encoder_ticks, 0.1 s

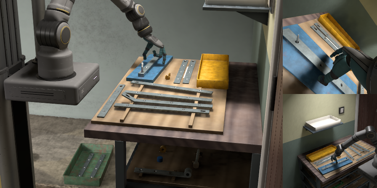R joints -77 27 -29 110 -22 29 74, 379 315 54, -13 3 -99, 99 -5 -13, 47, tips 13 -1 103, 13 82 104, 5 36 62. Torso joints 542. Base. Camera 714 -1591 622, -19 92 -35, 98 20 0
1176,2357,1720,3300,1803,2382,2885,47,13,-1,103,13,82,104,5,36,62,542,0,0,2048

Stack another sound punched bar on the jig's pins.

1346,2402,1827,3177,1915,2451,2685,49,13,-2,105,13,81,105,6,36,63,542,0,0,2048
